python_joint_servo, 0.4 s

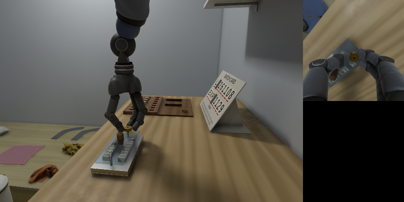R joints 98 109 -128 125 -65 -19 146, 284 -648 864, 0 1 -100, 72 -69 -1, 21, tips 0 -23 176, 15 18 178, -15 23 177. Torso joints 840. Base. Camera -299 -848 1122, 94 18 -27, 19 -98 -1
arm.servo_j([1.708, 1.907, -2.236, 2.173, -1.142, -0.333, 2.547])
arm.gripper.move(0.021)
arm.move_thumb(0.000, -0.023, 0.176)
arm.move_index(0.015, 0.018, 0.178)
arm.move_middle(-0.015, 0.023, 0.177)
torso.move(0.840)
base.move(0.000, 0.000, 0.000)

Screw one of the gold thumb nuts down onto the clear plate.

arm.servo_j([1.661, 1.902, -2.209, 2.177, -1.119, -0.337, 1.774])
arm.gripper.move(0.022)
arm.move_thumb(0.000, -0.024, 0.176)
arm.move_middle(-0.015, 0.022, 0.177)
base.move(0.000, 0.000, -0.001)
